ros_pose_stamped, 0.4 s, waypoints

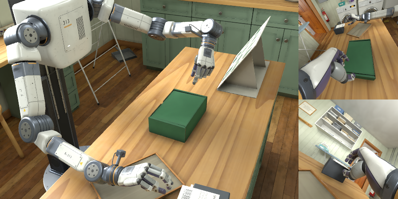R 729 -401 887, 88 8 -47, 47 4 88, 26, tips 15 26 125, 24 68 125, 6 67 125, -10 40 66, -21 39 59. L 622 141 962, -30 -15 -94, -44 90 0, 31, tips 15 -15 124, 15 -78 126, 6 -44 74, -10 -40 66, -22 -39 59. Base. Camera 996 -985 1624, -39 74 -55, 89 45 -3
right_pose: {position: {x: 0.7286, y: -0.4014, z: 0.8869}, orientation: {x: 0.579, y: 0.631, z: 0.381, w: 0.347}}
right_gripper: {position: 0.0264}
right_thumb: {thumb_x: 0.0152, thumb_y: 0.0261, thumb_z: 0.1246}
right_index: {index_x: 0.0236, index_y: 0.0675, index_z: 0.1251}
right_middle: {middle_x: 0.0063, middle_y: 0.0674, middle_z: 0.1254}
right_ring: {ring_x: -0.0098, ring_y: 0.0400, ring_z: 0.0660}
right_little: {little_x: -0.0210, little_y: 0.0393, little_z: 0.0591}
left_pose: {position: {x: 0.6221, y: 0.1409, z: 0.9616}, orientation: {x: 0.222, y: -0.960, z: 0.039, w: 0.167}}
left_gripper: {position: 0.0314}
left_thumb: {thumb_x: 0.0155, thumb_y: -0.0147, thumb_z: 0.1239}
left_index: {index_x: 0.0152, index_y: -0.0784, index_z: 0.1256}
left_middle: {middle_x: 0.0065, middle_y: -0.0437, middle_z: 0.0741}
left_ring: {ring_x: -0.0095, ring_y: -0.0399, ring_z: 0.0659}
left_little: {little_x: -0.0216, little_y: -0.0393, little_z: 0.0592}
base: {forward: 0.0000, left: 0.0000, turn_left: 0.000}

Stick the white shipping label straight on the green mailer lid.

right_pose: {position: {x: 0.7794, y: -0.3977, z: 0.8778}, orientation: {x: 0.581, y: 0.631, z: 0.380, w: 0.347}}
right_thumb: {thumb_x: 0.0154, thumb_y: 0.0259, thumb_z: 0.1247}
right_index: {index_x: 0.0236, index_y: 0.0676, index_z: 0.1255}
right_middle: {middle_x: 0.0062, middle_y: 0.0672, middle_z: 0.1256}
right_ring: {ring_x: -0.0098, ring_y: 0.0400, ring_z: 0.0656}
right_little: {little_x: -0.0207, little_y: 0.0393, little_z: 0.0591}
left_pose: {position: {x: 0.6228, y: 0.1406, z: 0.9612}, orientation: {x: 0.222, y: -0.960, z: 0.040, w: 0.168}}
left_gripper: {position: 0.0317}
left_thumb: {thumb_x: 0.0154, thumb_y: -0.0140, thumb_z: 0.1241}
left_index: {index_x: 0.0152, index_y: -0.0787, index_z: 0.1255}
left_middle: {middle_x: 0.0064, middle_y: -0.0437, middle_z: 0.0741}
left_ring: {ring_x: -0.0095, ring_y: -0.0399, ring_z: 0.0660}
left_little: {little_x: -0.0215, little_y: -0.0393, little_z: 0.0593}
base: {forward: 0.0000, left: -0.0002, turn_left: 0.000}
